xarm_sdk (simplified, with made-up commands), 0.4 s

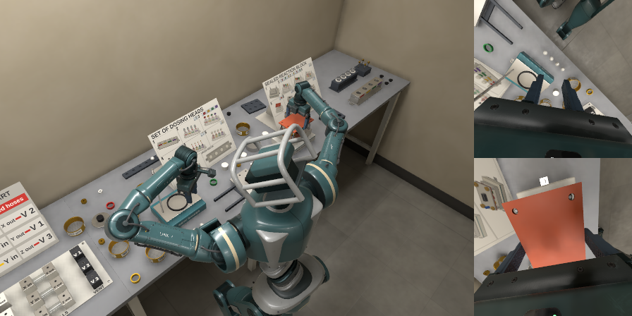R 503 -565 968, 2 1 -100, -99 -12 -2, 109. L 304 179 1091, 0 -1 -100, -60 80 -1, 37. Base. Camera -445 514 2094, 57 -42 -71, -59 -81 0
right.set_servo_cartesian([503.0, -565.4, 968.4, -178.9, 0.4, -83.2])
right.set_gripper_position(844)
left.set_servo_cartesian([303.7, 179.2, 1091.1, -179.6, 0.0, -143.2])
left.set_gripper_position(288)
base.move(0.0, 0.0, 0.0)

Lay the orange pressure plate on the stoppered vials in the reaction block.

right.set_servo_cartesian([503.0, -565.5, 957.7, -179.0, 0.5, -83.2])
right.set_gripper_position(773)
base.move(0.0, -0.2, 0.0)
